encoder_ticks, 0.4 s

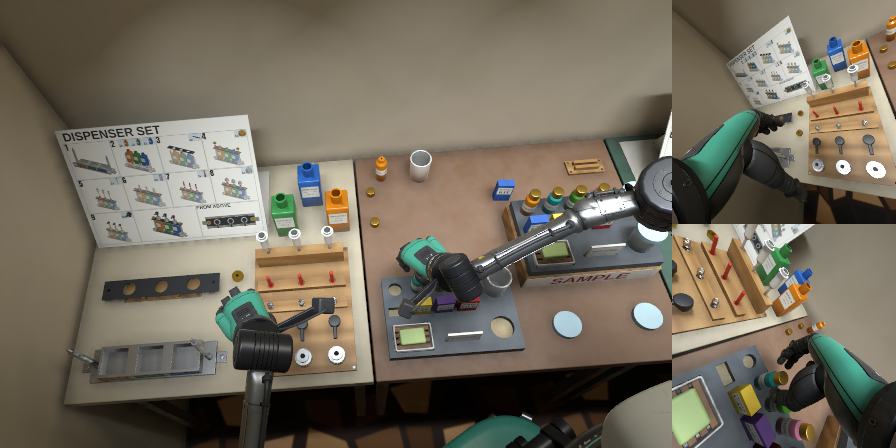R joints 104 24 -112 104 54 -73 87, 513 -30 102, 0 -14 -99, 100 2 0, 37, tips 15 21 124, 24 72 126, 6 73 125, -10 40 66, -21 39 59. L joints 78 69 -60 109 65 -76 38, 538 295 242, 1 1 -100, -100 0 -1, 96, tips 15 12 123, 21 -106 124, 4 -106 125, -13 -107 122, -28 -104 102. Torso joints 271. Base. Camera 216 294 1056, 45 -23 -87, -53 -84 -6
3236,2324,771,3235,2659,1222,3038,37,15,21,124,24,72,126,6,73,125,-10,40,66,-21,39,59,2935,2829,1370,3290,2790,1186,2483,96,15,12,123,21,-106,124,4,-106,125,-13,-107,122,-28,-104,102,271,0,0,2048

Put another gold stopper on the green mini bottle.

3253,2332,794,3199,2697,1234,2984,37,16,21,124,24,72,126,6,72,125,-10,40,66,-21,39,59,2936,2828,1370,3289,2790,1185,2483,96,15,12,123,21,-106,124,4,-106,125,-13,-107,122,-28,-104,102,270,0,0,2048
